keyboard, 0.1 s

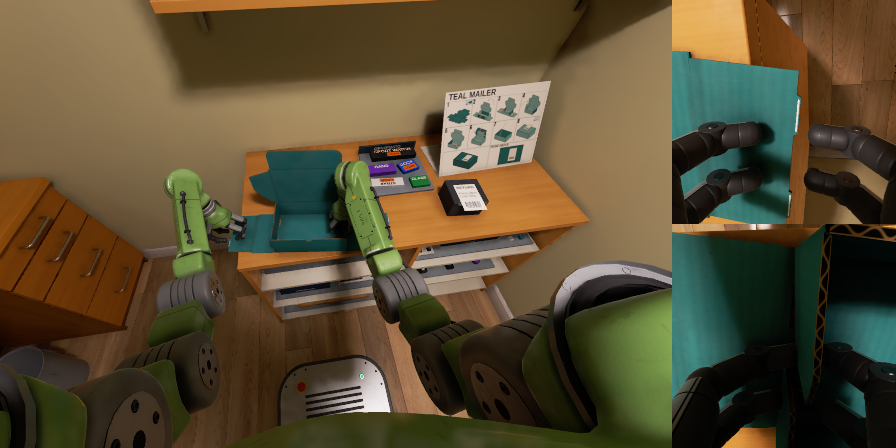R 31 704 470, -5 100 5, -99 -4 -14, 0, tips 19 5 134, 18 17 141, -18 7 133, -18 -8 134. L -346 714 440, 18 98 0, -98 18 -6, 30, tips 18 23 131, 18 -23 130, -18 -23 130, -18 23 130. Base. Camera 1476, 0 82 57, 100 0 0

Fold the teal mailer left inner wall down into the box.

R> thumb 0 -5 4 L> d5
